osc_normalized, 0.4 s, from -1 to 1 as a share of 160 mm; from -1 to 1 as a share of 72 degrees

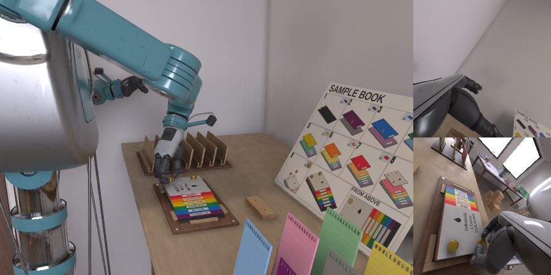R 316 -30 26, 0 0 -100, -65 -76 0, 10, tips 18 29 106, 18 65 108, 6 44 74. L 347 293 241, 54 -84 -6, -80 -49 -34, 96, tips 15 12 123, 21 -106 124, 4 -106 125. Base. Camera 151 -943 384, 27 93 -25, 96 -28 -1

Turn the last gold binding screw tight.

[0.002, 0.001, 0.000, 0.001, 0.000, -0.037, 0.90, -0.003, -0.002, -0.003, 0.005, -0.042, -0.002, 0.000, 0.000, 0.000, 0.000, 0.000, 0.000, 0.000, 0.000, 0.000, -1.00, 0.000, 0.000, 0.000, 0.000, 0.000, 0.000, 0.000, 0.000, 0.000, 0.000, 0.000, 0.000]
